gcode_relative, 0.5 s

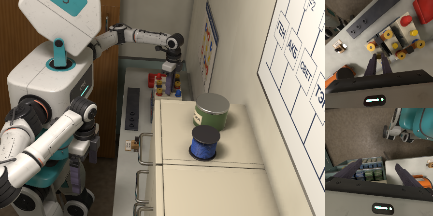R 261 -270 288, 0 0 -100, 0 100 0, 128. L 389 465 177, 0 0 -100, 23 97 0, 17. Base. Camera 626 -1148 1253, -13 80 -59, 97 22 9

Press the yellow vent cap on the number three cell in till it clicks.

T2 G91 G1 X-0.1 Y-0.2 Z7.7 A0.0 B0.0 C0.0 S27.4
